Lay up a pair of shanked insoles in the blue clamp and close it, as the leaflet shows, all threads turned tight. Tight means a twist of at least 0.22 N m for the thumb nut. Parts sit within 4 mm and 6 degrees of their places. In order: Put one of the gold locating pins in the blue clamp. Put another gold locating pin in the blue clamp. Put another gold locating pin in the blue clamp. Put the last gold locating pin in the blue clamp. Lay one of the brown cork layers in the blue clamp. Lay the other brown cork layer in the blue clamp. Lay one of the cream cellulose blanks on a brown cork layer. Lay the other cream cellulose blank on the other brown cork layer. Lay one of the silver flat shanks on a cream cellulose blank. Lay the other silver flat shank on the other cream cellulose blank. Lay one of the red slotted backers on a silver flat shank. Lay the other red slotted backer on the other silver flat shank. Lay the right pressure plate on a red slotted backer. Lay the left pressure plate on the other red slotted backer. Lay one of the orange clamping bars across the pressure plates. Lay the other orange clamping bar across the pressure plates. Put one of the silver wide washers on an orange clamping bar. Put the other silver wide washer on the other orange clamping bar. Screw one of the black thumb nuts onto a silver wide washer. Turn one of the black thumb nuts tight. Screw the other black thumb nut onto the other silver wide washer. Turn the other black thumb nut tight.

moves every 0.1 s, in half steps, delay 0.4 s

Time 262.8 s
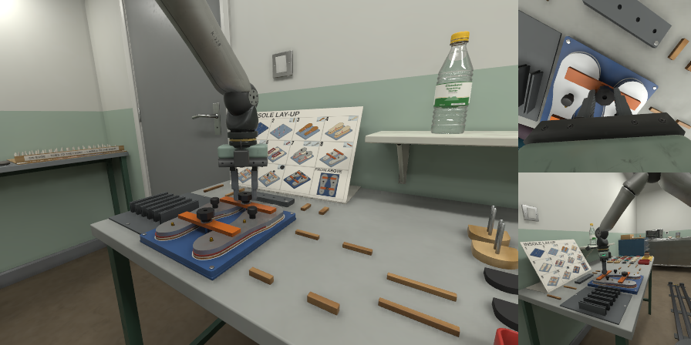C512 R491551389500600500599500484032e451432335

R500500500500500500512
hold
hold
hold
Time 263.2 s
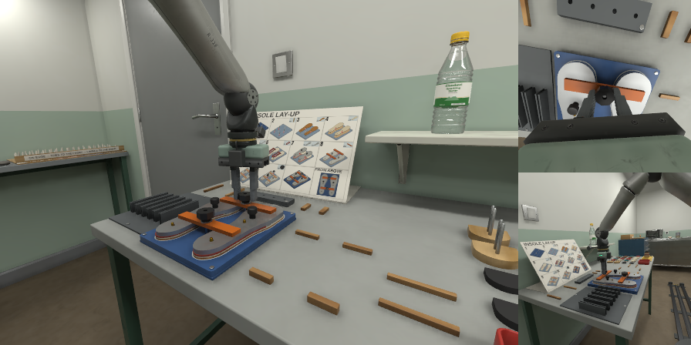C512 R491551389500600500592500462032e448432336

R500500500500496500500
R500500500500474500500
R500500500500448500500
R500500500500424500500
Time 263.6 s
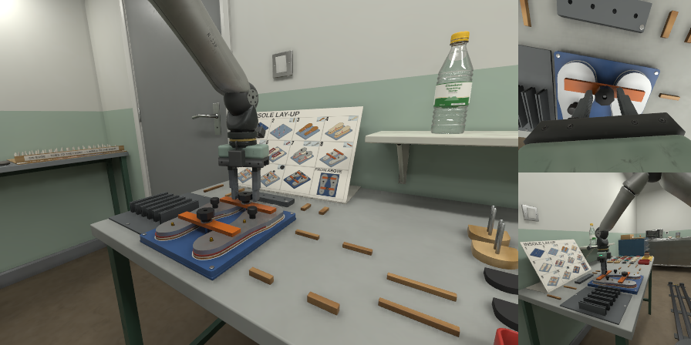C512 R491551389500600500592500462044e448432336

R500500500500406500500
R500500500500400500500e539492483
R500500500500400500500
R500500500500400500500
